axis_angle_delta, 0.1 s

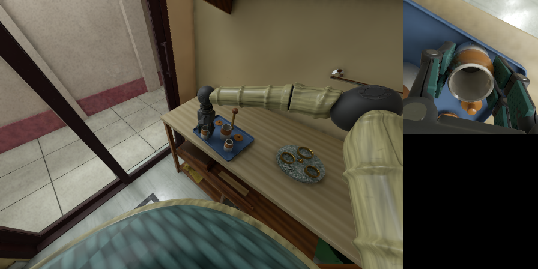R 576 352 51, 0 0 -100, 0 100 0, 52. Camera 115 47 602, 56 40 -72, 59 -81 0

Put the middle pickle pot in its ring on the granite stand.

position: 0.0 0.0 0.4; rotation: -0.20 -0.67 0.72 0.1; gripper: 4.3
